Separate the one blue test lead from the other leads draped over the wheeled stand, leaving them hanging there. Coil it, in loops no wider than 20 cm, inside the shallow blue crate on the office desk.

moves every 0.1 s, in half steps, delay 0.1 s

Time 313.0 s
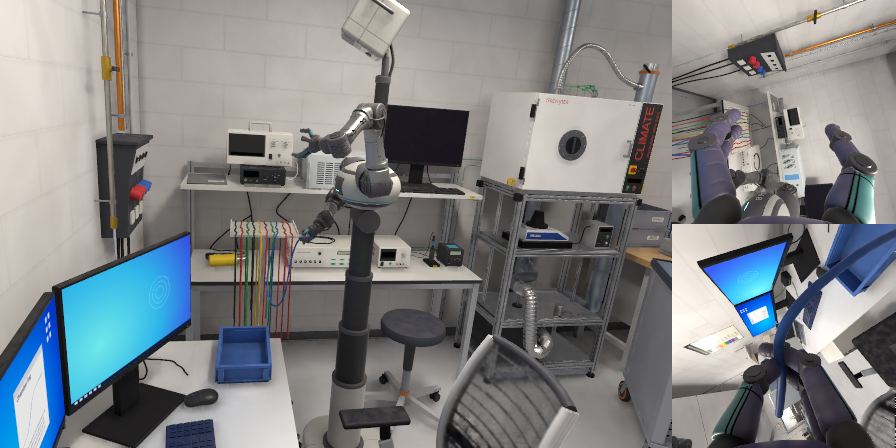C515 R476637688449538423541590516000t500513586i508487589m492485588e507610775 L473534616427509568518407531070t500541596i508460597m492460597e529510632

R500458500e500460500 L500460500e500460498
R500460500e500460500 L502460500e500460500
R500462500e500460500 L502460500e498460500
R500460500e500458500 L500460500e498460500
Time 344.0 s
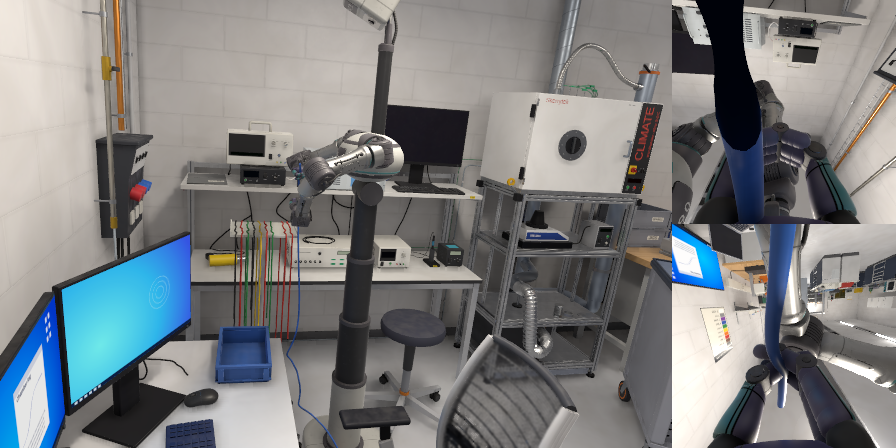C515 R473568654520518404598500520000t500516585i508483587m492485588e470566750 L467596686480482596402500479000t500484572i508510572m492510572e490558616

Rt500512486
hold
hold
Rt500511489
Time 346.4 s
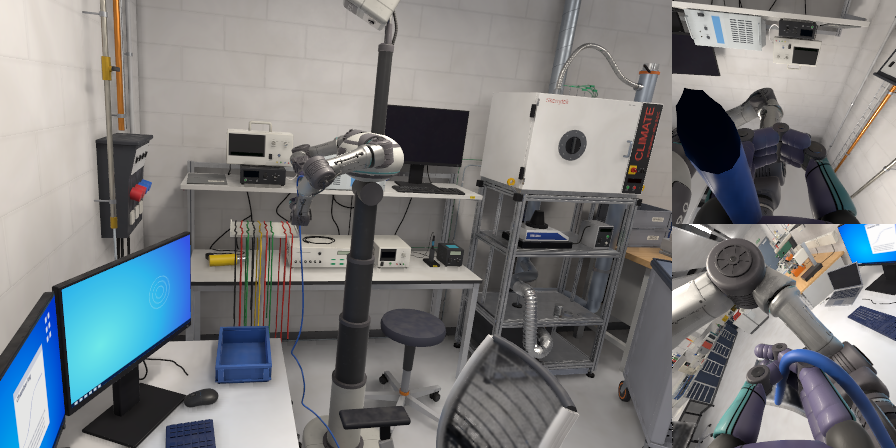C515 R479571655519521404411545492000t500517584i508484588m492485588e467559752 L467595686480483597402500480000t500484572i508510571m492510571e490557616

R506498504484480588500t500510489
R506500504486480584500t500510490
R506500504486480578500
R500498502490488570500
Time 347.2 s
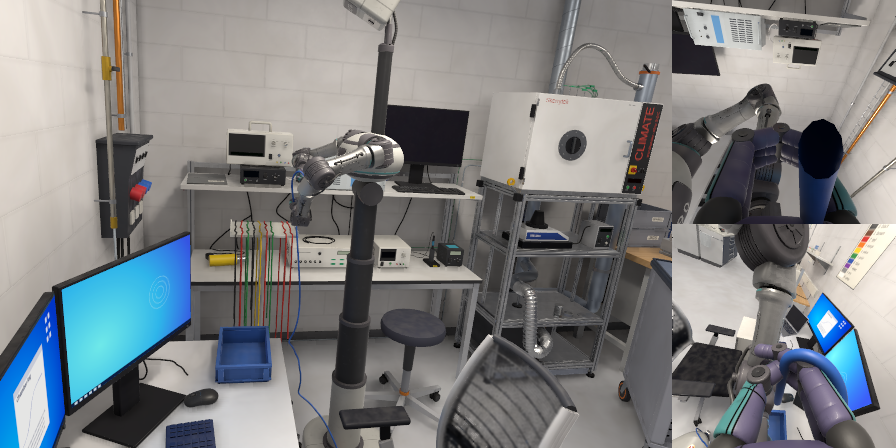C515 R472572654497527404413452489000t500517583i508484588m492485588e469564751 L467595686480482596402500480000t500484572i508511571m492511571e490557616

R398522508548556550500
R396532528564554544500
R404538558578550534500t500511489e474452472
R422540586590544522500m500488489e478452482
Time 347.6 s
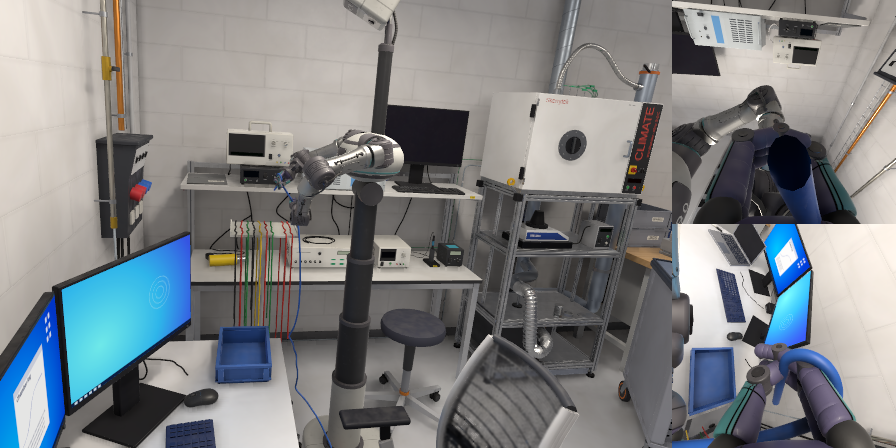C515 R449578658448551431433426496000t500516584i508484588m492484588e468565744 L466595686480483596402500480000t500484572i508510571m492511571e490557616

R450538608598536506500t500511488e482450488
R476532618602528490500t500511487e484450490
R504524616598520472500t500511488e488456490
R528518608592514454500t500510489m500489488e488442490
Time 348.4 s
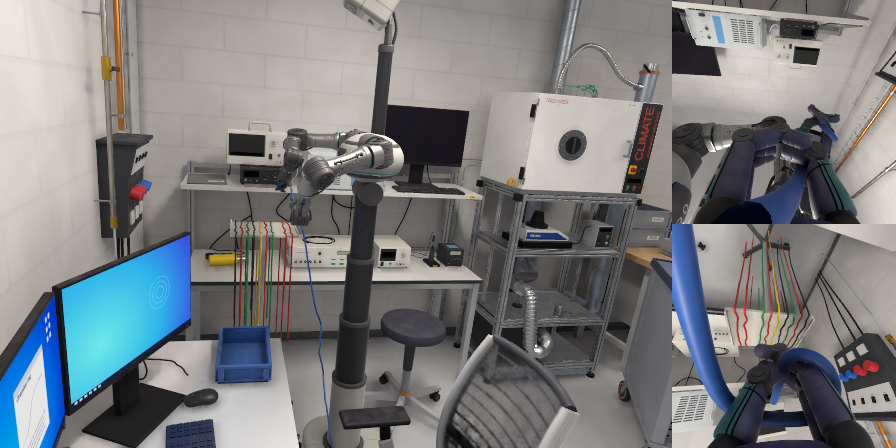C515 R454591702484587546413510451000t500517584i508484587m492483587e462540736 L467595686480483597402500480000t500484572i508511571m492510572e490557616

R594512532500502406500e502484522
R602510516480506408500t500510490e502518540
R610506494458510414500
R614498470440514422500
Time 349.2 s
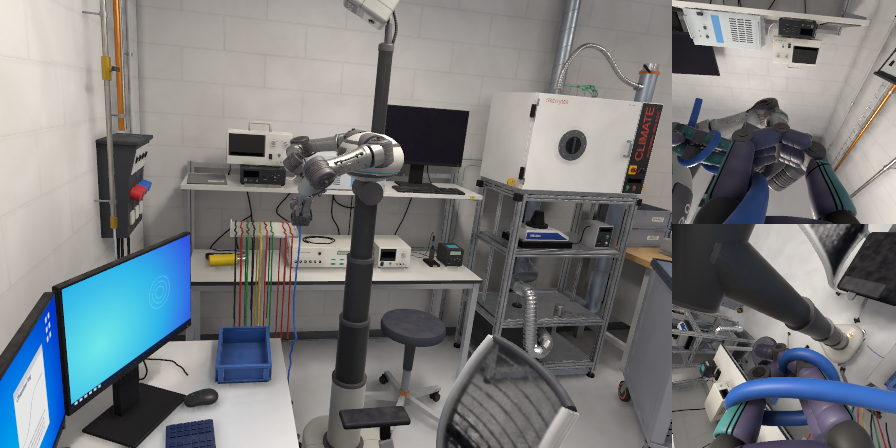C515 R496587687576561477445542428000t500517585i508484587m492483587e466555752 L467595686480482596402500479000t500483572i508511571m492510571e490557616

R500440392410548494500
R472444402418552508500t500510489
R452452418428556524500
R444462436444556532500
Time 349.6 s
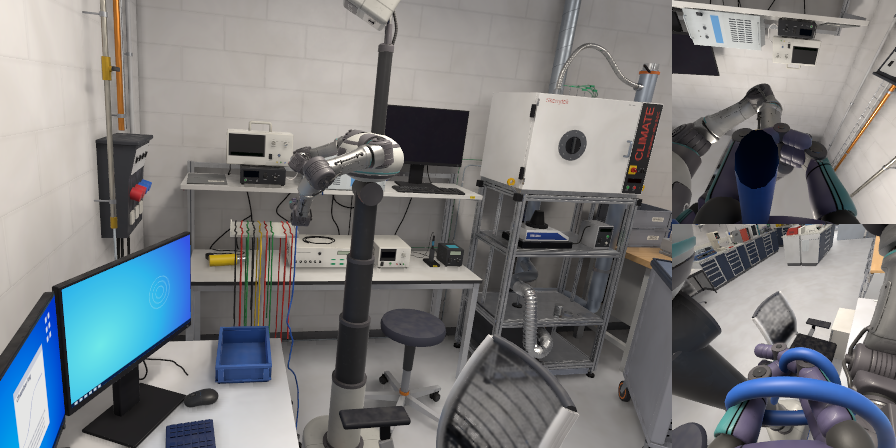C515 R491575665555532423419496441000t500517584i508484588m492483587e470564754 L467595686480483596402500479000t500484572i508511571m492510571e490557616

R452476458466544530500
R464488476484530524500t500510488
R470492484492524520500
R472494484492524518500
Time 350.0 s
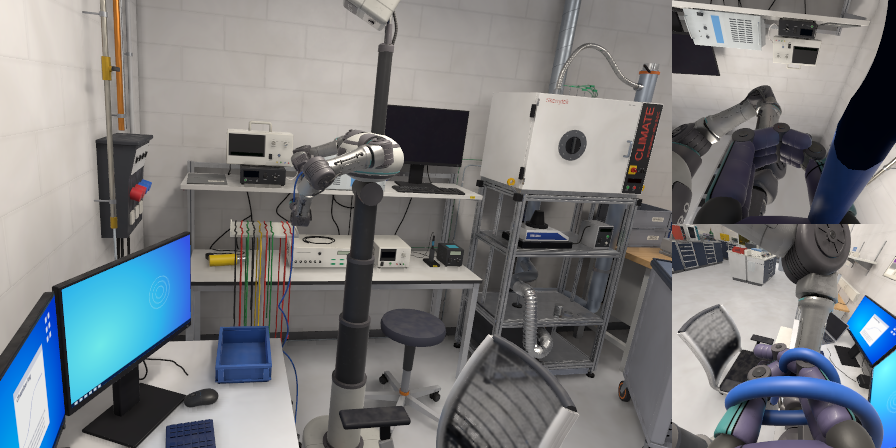C515 R482572658526525407410472467000t500518583i508484587m492483587e468559754 L467595686480482596402500480000t500484572i508511571m492510571e490557616

R472494484492524522500t500509490
R450498480502536536500t500509491
R420504480514554550500
R402512490528560554500t500509490
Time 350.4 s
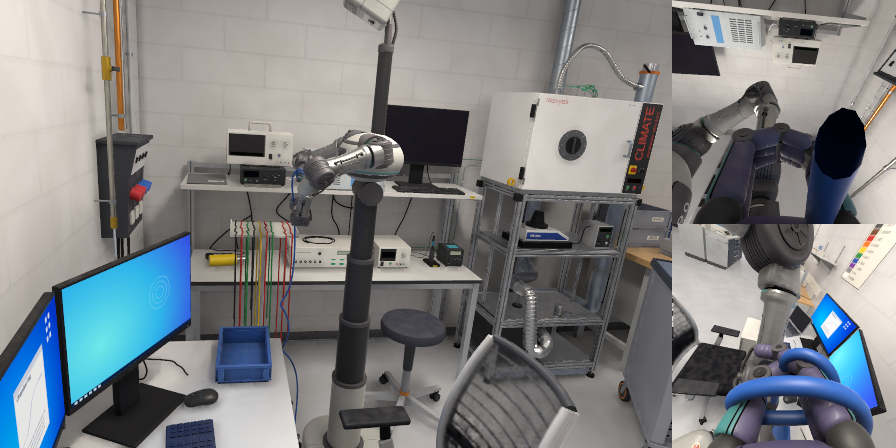C515 R473572654500527404413453487000t500518584i508484587m492483587e470566751 L467595686480483596402500480000t500484572i508511571m492511571e490557616

R396522506544558552500t500510489e494504458
R396530530564554546500t500510488e482480462
R402536556578550536500
R422538586590544524500
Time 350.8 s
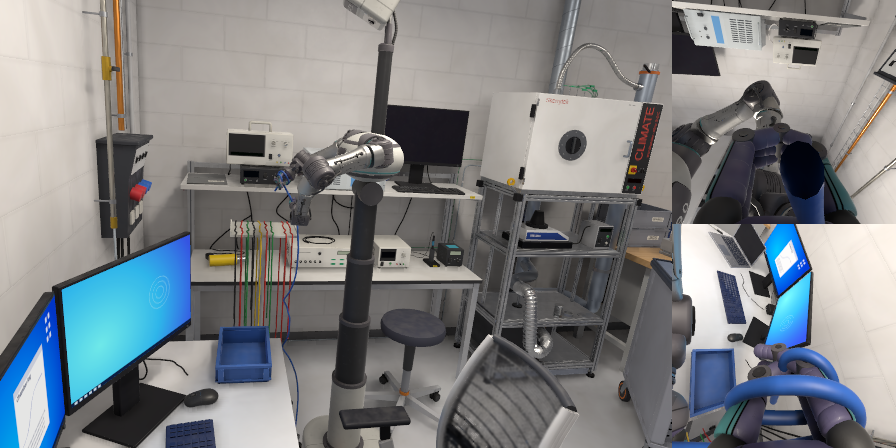C515 R447580660444554437434425494000t500518583i508484588m492483587e468566742 L466595686480483597402499480000t500484572i508511571m492511571e490557616

R446536608600536508500t500509490e476446490
R476530618602528490500e482452490
R504524616600522474500e484450490
R528516608592514454500e484434490
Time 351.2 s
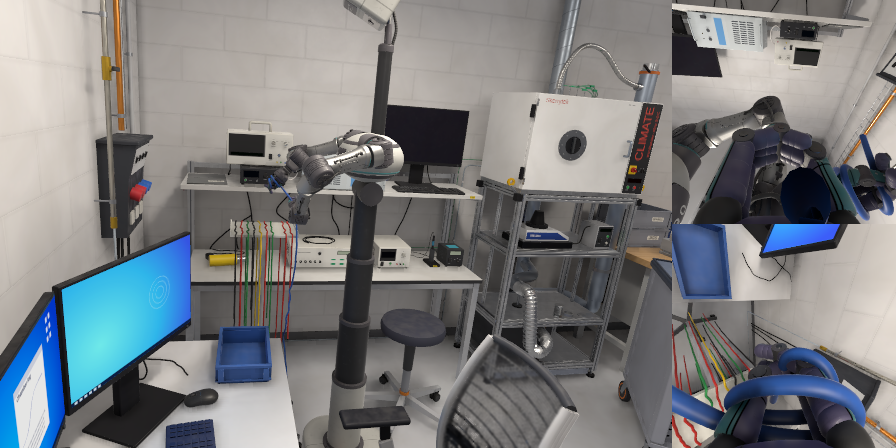C515 R441587681436576493430438464000t500518584i508484588m492483588e465559740 L466595687482484597402499481000t500484572i508511571m492511571e489556617

R550516592580508438500e486426488
R562512576564504428500t500510489e490432490
R570510564546502418500e494446496
R580510550524502410500t500509490e498462510
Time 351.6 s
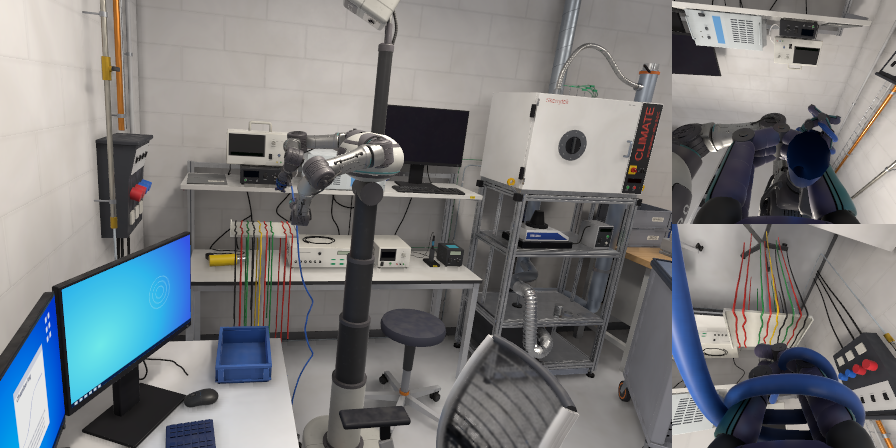C515 R454591702483587546413509451000t500518583i508484588m492484588e462543737 L467595687480483597402500480000t500484572i508511571m492510573e490557616

R590512534502502406500e502476520 Le502500498
R602510516478504408500e502500534
R612506496458510412500e508534554
R614496470440514420500t500509489e512550556
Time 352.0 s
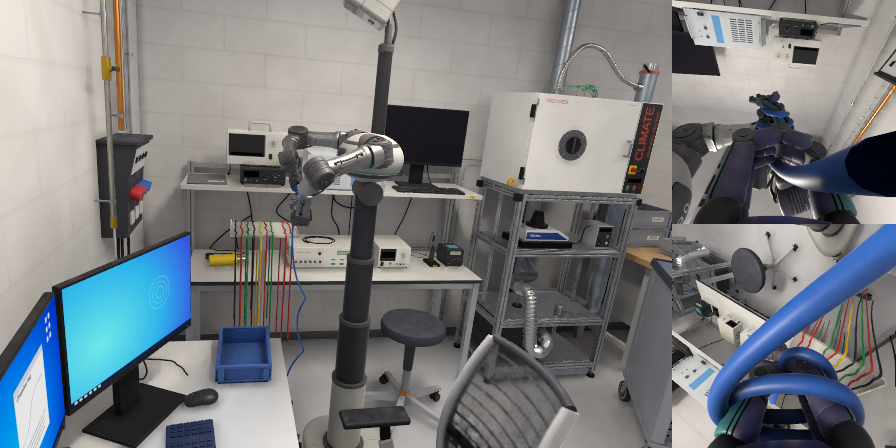C515 R473593706536584540431553450000t500518584i508484588m492483588e462540741 L467595686480483596402500480000t500484572i508511571m492510571e490557616

R612486444426518430500e516554550
R592468416414526446500e520558544
R566452396408534460500e524566532
R532444390406540476500t500509491e522558518
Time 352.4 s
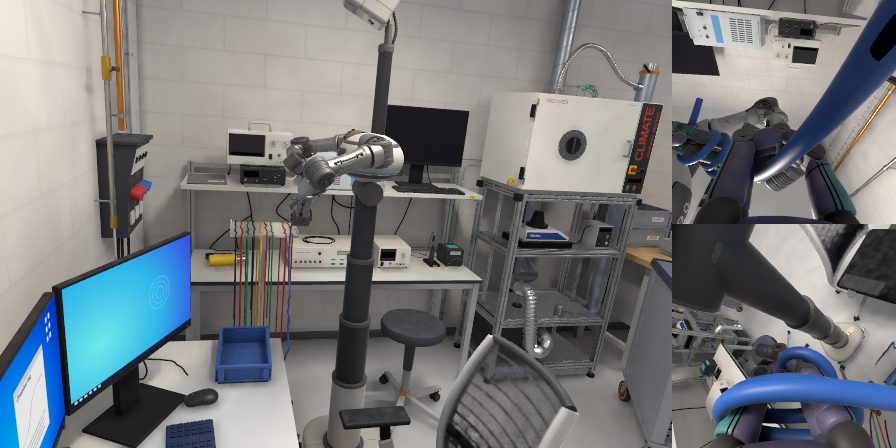C515 R496587688576561478445542428000t500518583i508484588m492483588e466556752 L467595686480482596402500479000t500484572i508511571m492510571e490557616

R502442392408546492500
R472446404418552510500t500509490
R452452416428556522500t500509489
R442464432444558532500t500510488
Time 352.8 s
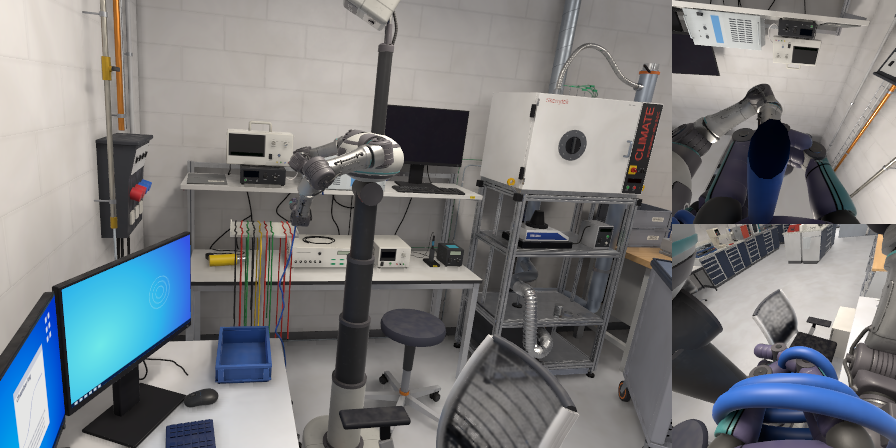C515 R493576668560536429423502436000t500518584i508484587m492483588e469562754 L467595686480482596402500479000t500483572i508511571m492511571e490557616

R440474448460556536500
R452482468476540530500t500509490
R470490484488524520500
R486496494494512512500e496488498
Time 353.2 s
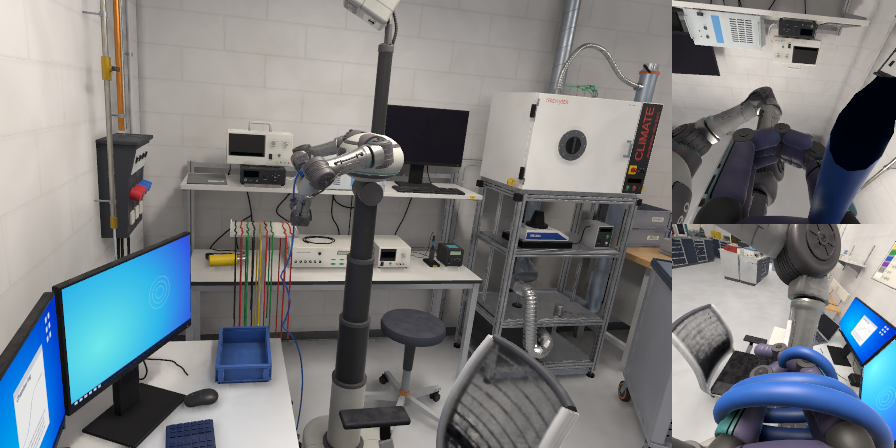C515 R481571657524523406410470469000t500518583i508484588m492483588e468560753 L467595686480482596402500480000t500484572i508511571m492511571e490557616

R496498498e496490500
Rt500509489
hold
hold
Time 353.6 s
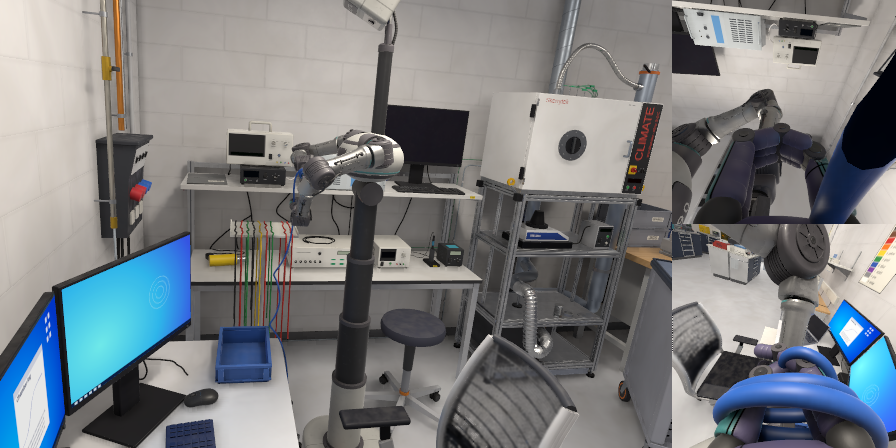C515 R480571657520522405410466473000t500518583i508484588m492483588e467558753 L467595686480483596402500480000t500484572i508511571m492511571e490557616

Rt500508491
hold
hold
Rt500509490
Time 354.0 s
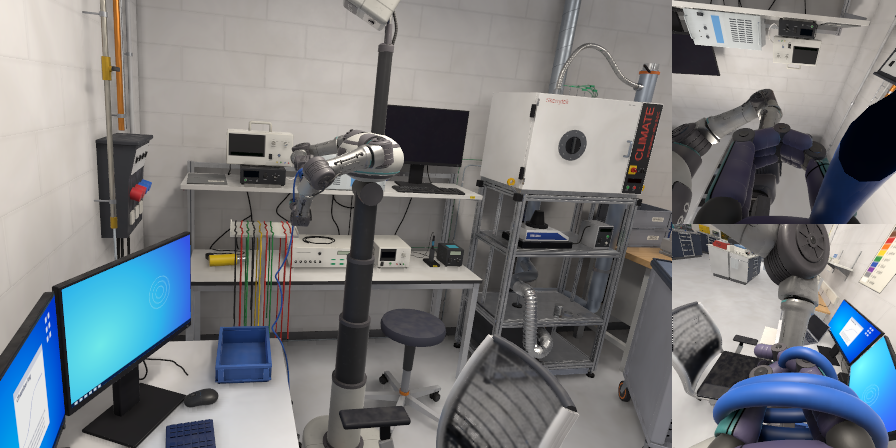C515 R480571657520522405410466473000t500518583i508484588m492483588e467558753 L467595686480482596402500480000t500483572i508511571m492511571e490557616

hold
Rt500509489
hold
hold
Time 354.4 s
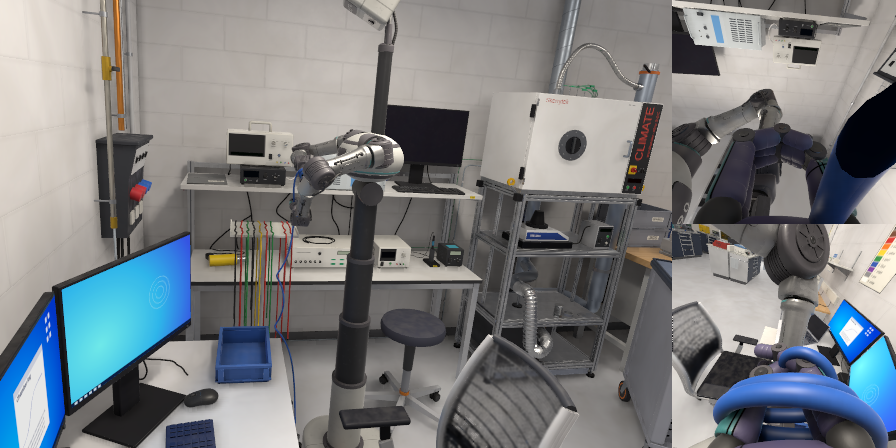C515 R480571657520522405410466473000t500518583i508484588m492483588e467558753 L467595686480482596402500480000t500484572i508511571m492511571e490557616

Rt500508491
hold
hold
Rt500509490
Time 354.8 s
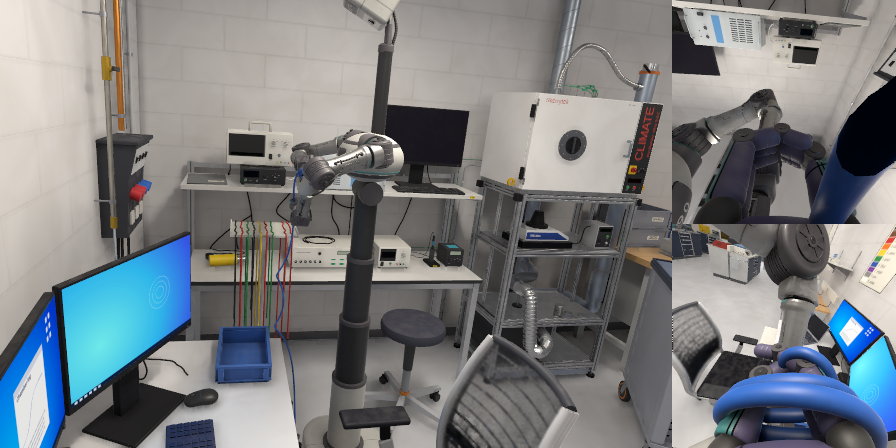C515 R480571657520522405410466473000t500518583i508484587m492483588e467558753 L467595686480482596402500480000t500484572i508511571m492511571e490557616

Rt500509489
hold
hold
Rt500508491
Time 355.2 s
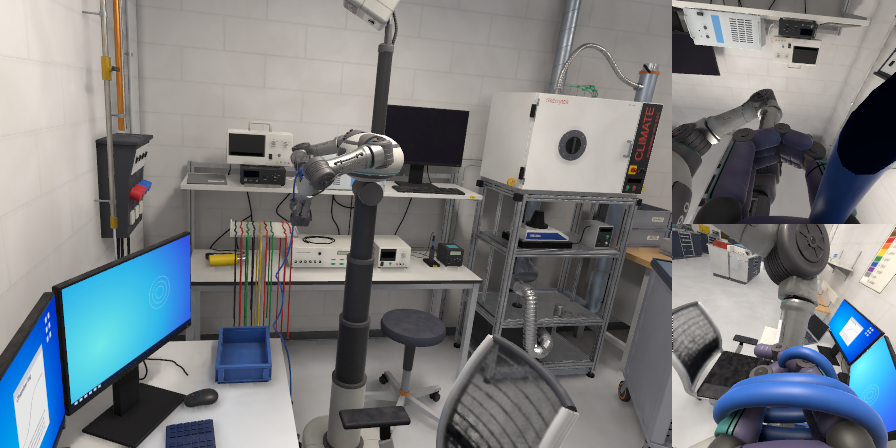C515 R480571657520522405410466473000t500518583i508484588m492483588e467558753 L467595686480482596402500480000t500483572i508511571m492511571e490557616

hold
hold
Rt500509490
hold
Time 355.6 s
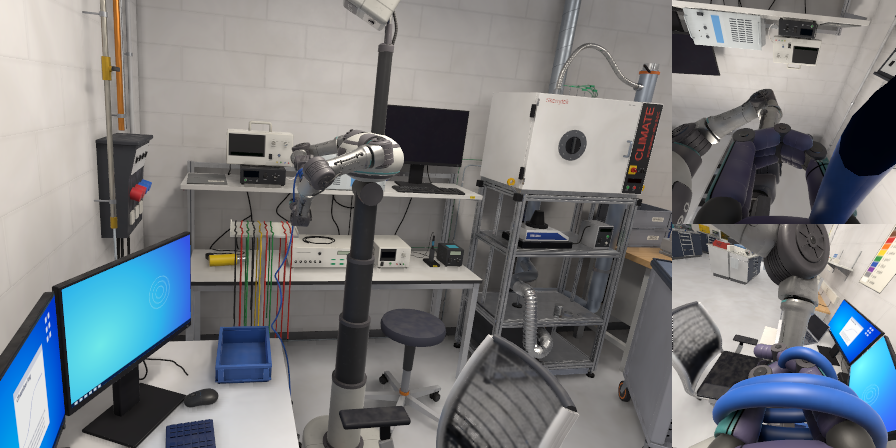C515 R480571657520522405410466473000t500518584i508484587m492483588e467558753 L467595686480482596402500480000t500484572i508511571m492511571e490557616

hold
hold
hold
hold
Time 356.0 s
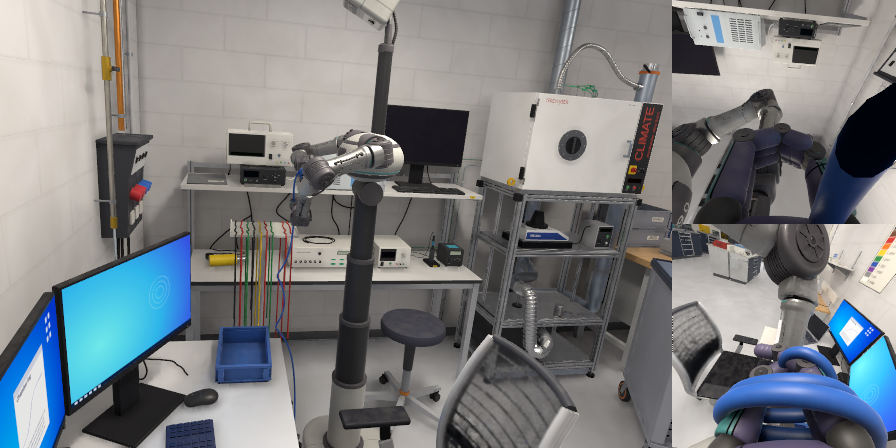C515 R480571657520522405410466473000t500518583i508484588m492483588e467558753 L467595686480482596402500480000t500484572i508511571m492511571e490557616

hold
hold
Rt500509489
hold
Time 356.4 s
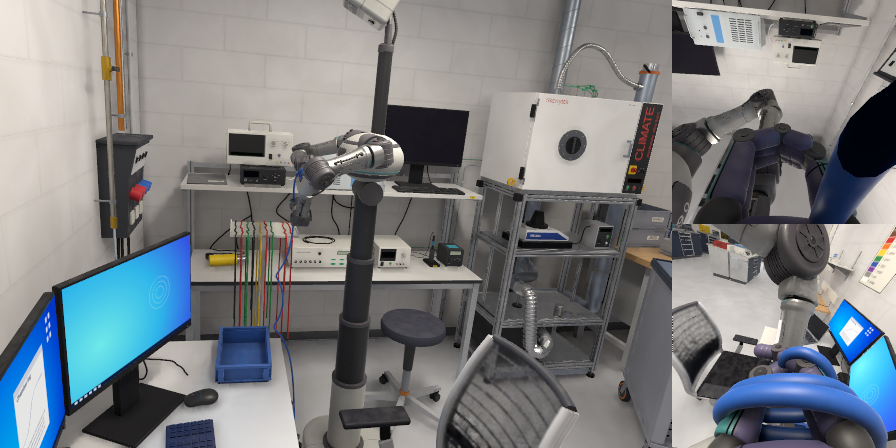C515 R480571657520522405410466473000t500518583i508484588m492483588e467558753 L467595686480482596402500480000t500483572i508511570m492511570e490557616

hold
Rt500508491
hold
hold
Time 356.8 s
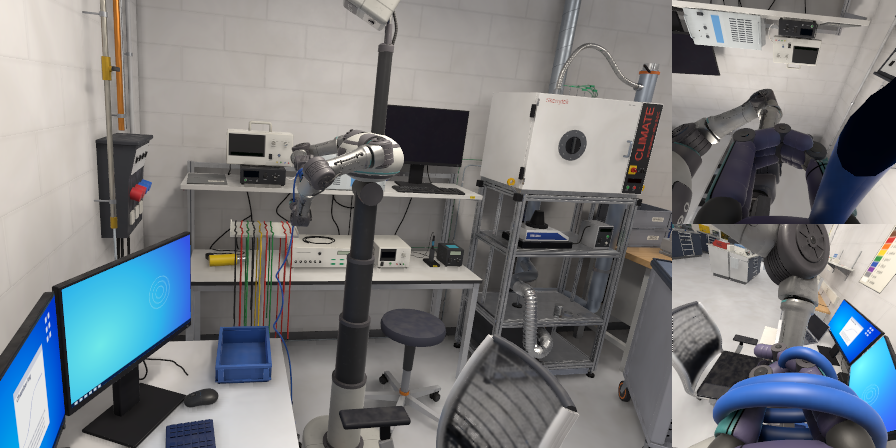C515 R480571657520522405410466473000t500518583i508484587m492483588e467558753 L467595686480482596402500480000t500484572i508511570m492511570e490557616

R490498496500508508500t500509490
R476498490500520518500
R452502486506536532500
R428504486516550544500
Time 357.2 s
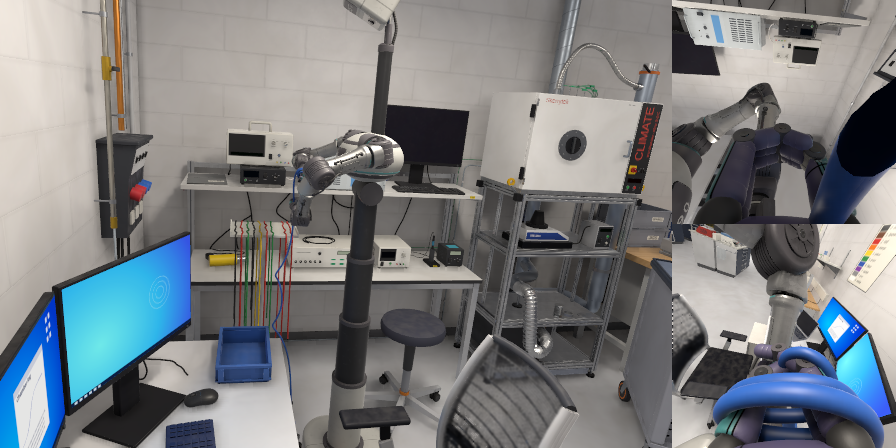C515 R476571655508524403411458482000t500518583i508484588m492483588e469564753 L467595686480482596402500480000t500484572i508511570m492511570e490557616

R408510496532556550500e506528464
R400518512548556550500e490500462
R400530536566554544500e478472466
R404536560580550536500e472454472
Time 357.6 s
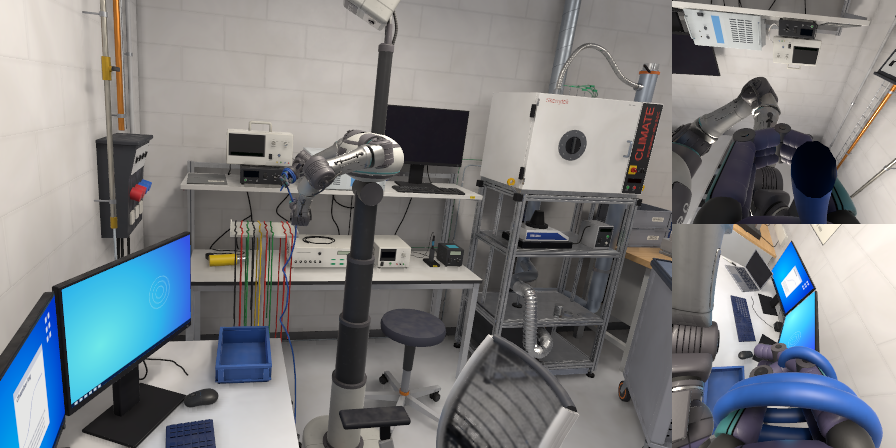C515 R455576656458544420428431499000t500519584i508484588m492483588e471571745 L467595686480483596402500480000t500483572i508511570m492511570e490557616

R426536588594542522500t500509489e472446480
R450534608602536506500e474444486
R482528616604528488500t500508491e480450488
R508522614602520468500e482442488
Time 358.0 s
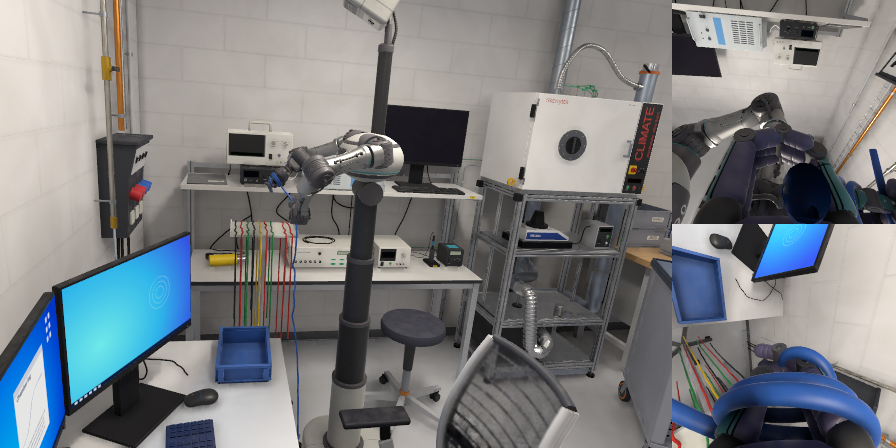C515 R441586680435575488431435467000t500519583i508484588m492484588e465559740 L467595686481484597402500481000t500484572i508511570m492511570e490557616

R536522600590512450500e482426486
R552516586578508438500e486424482
R564512572560504424500t500508490e492434490
R572510556540504414500e496444494 Le502504498
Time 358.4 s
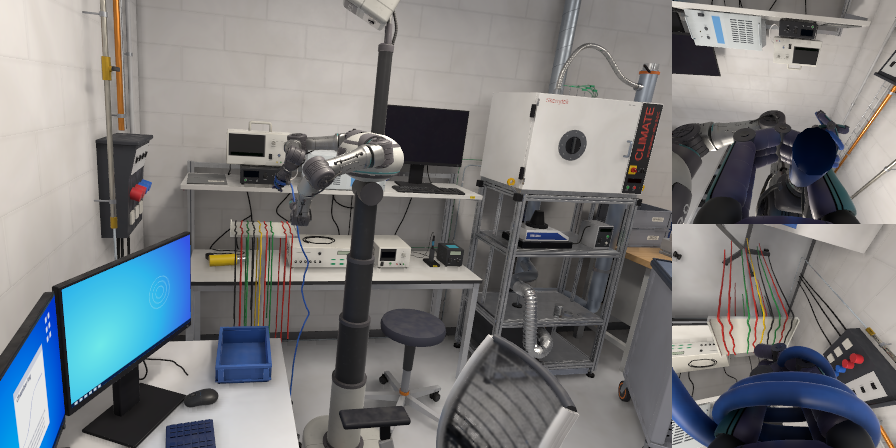C515 R449589698466586537414488450000t500519584i508484588m492484588e462547738 L467595686480483596402500480000t500484572i508511570m492511572e490557616

R582510542518502410500e500456506 Le502504498
R592510528496504408500t500508492e502472518 Le502504498
R602508510472506408500t500507492m500488487e504504538
R608502490452510414500
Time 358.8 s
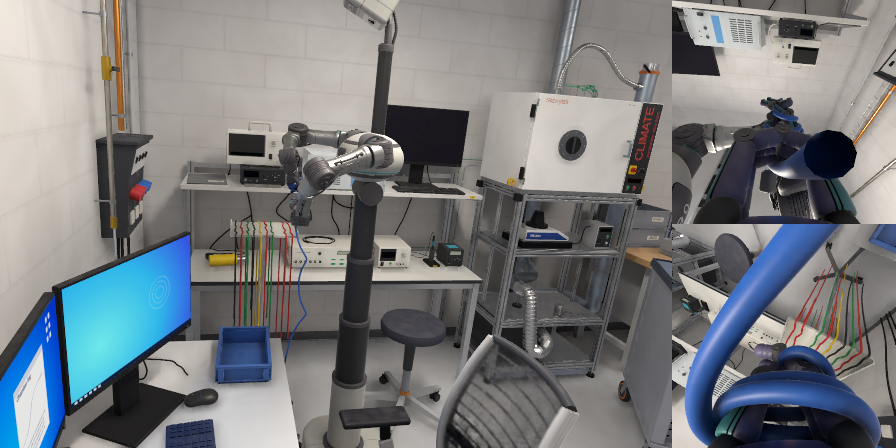C515 R472592706534585541430552451000t500519583i508484588m492484588e462539741 L467595686480483596402500480000t500483572i508511570m492511571e490558616

R608490462434516424500t500508490
R602478436420522434500
R580464414410528450500e522570546
R554452396406536466500e522566532
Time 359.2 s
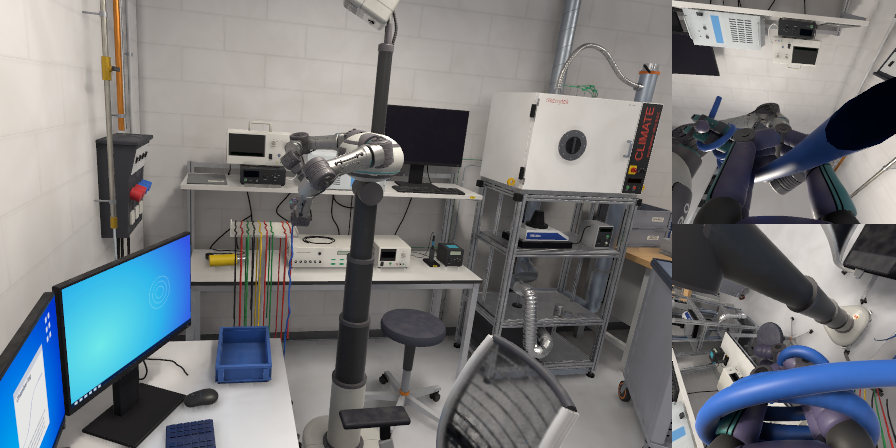C515 R491589695572569497447552433000t500519583i508483587m492484588e464547750 L467595686480483596402500479000t500484572i508511570m492511571e490558616

R520444392406544484500
R490444398410550500500t500507492
R466452412420554514500
R452462430434556524500
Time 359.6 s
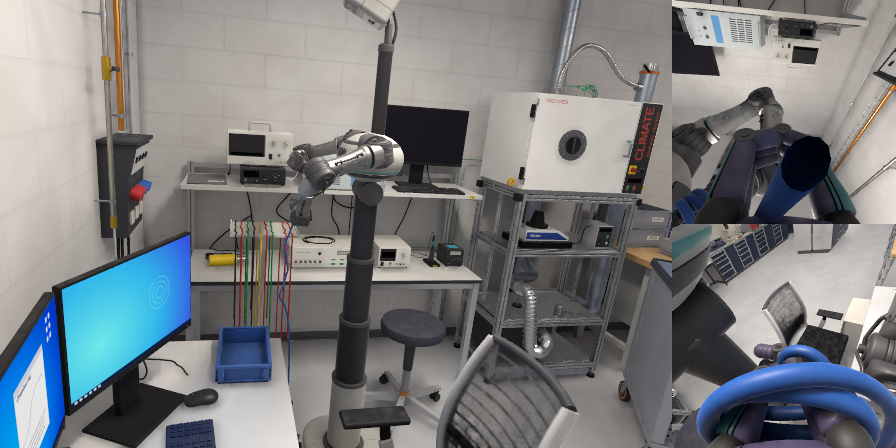C515 R492576669561536429423503436000t500519582i508484588m492484588e469561755 L467595686480482596402500479000t500484572i508511570m492511571e490558616

R458474456458544524500
R472486476480528520500t500507491
R478492484490520516500
R478494486492520514500
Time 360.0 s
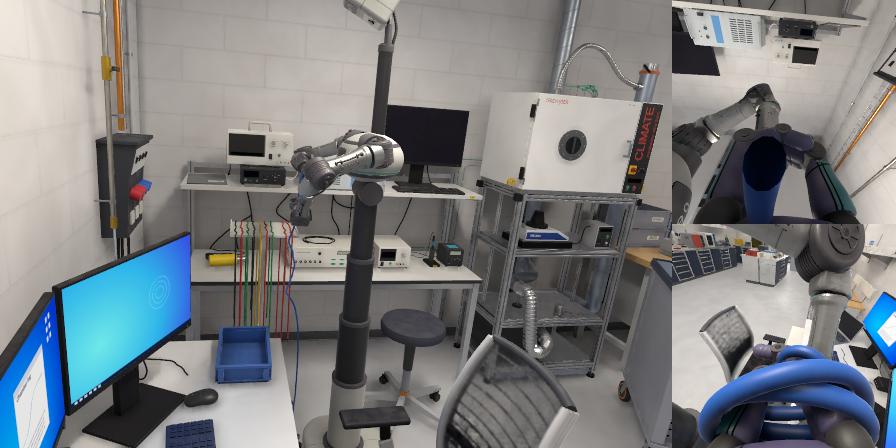C515 R485572662537526411412480457000t500519583i508483587m492484588e470562756 L467595686480483596402500480000t500483572i508511570m492511570e490558616

R478494486492520516500m500488488
R478494486492520516500t500507493
R480494486494518518500
R472496486498522524500m500488487
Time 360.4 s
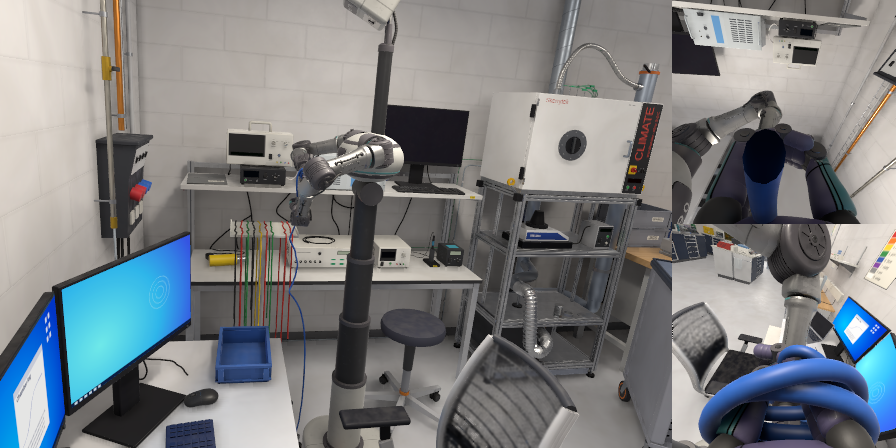C515 R479571658519524405410466474000t500520582i508484588m492484589e467557755 L467595686480483596402500480000t500484572i508511570m492511570e490558616

R458498486502532530500t500507492
R452500488504536532500t500507491
R438506490516542538500
R418514494534552546500e500522458
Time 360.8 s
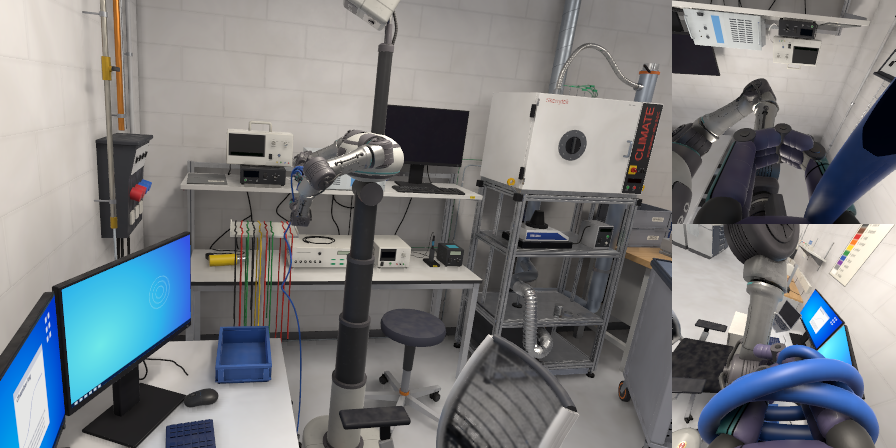C515 R468572656487530405416445494000t500520582i508483587m492484588e471569751 L467595686480483596402500480000t500484572i508511570m492511570e490558616

R402524512552556548500e486496456
R398532532568554542500t500506493e476470460
R410538562584548532500t500506494e472452470
R428540590596542520500e474446478
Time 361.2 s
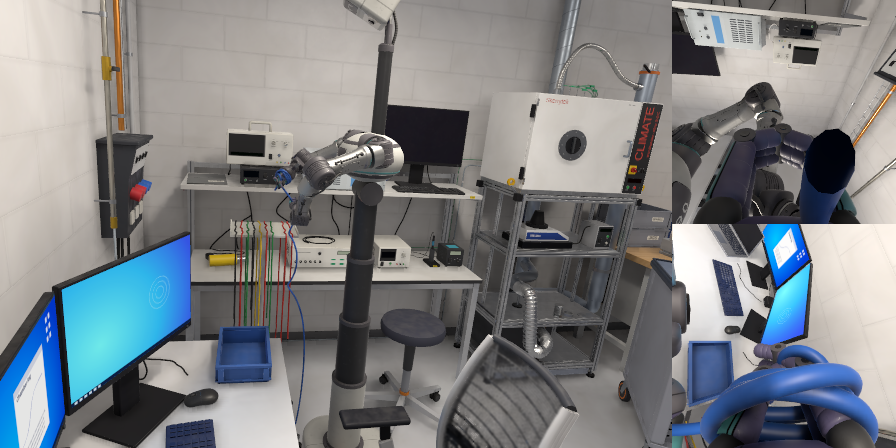C515 R449578660446553435434425495000t500520582i508484588m492484588e469567744 L466595686480483597402500480000t500483572i508512570m492511570e490557616

R454536608602534502500t500506493e478448484
R482530616602528486500t500507492e482452486
R510522610598518466500e484444486
R530516602590512448500t500507491e484428486
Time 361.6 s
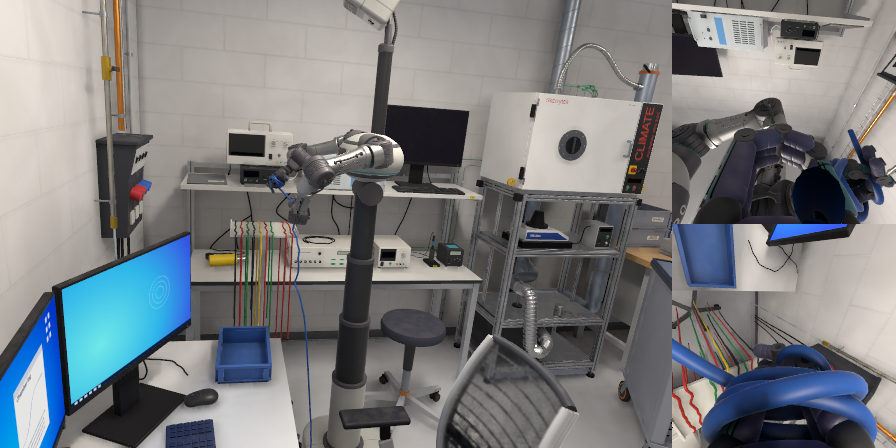C515 R442588684438579500428443461000t500519583i508483588m492484588e464558740 L466595687482484597402499482000t500484572i508512570m492512570e490557617

R548512588574508434500e488424488
R564512572558504422500t500506493e492432490
R574510558536502412500i500488488e498444498 Le504506494
R584510544514502406500e500458510 Le504504494
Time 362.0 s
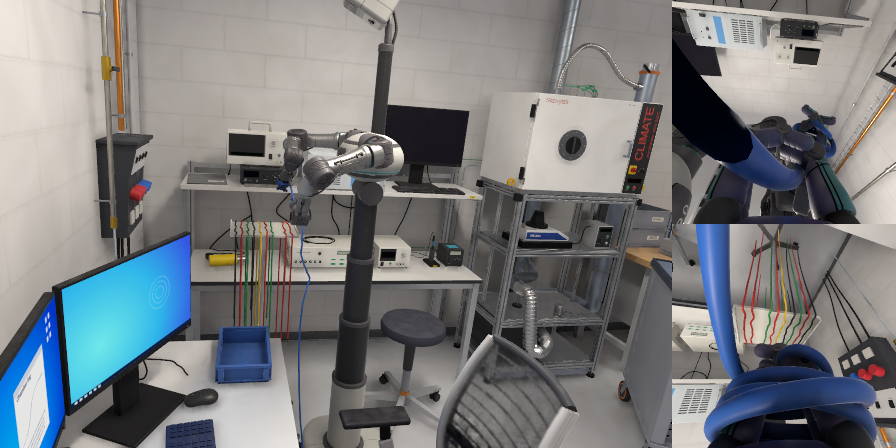C515 R456591703489587547414516452000t500520582i508484588m492484589e462540737 L467595687481483597402500480000t500483572i508512570m492511573e490558616

R596510526490504404500t500506492e502488528 Le502502498
R604508508470506406500
R610500484448510414500
R612490460432516422500
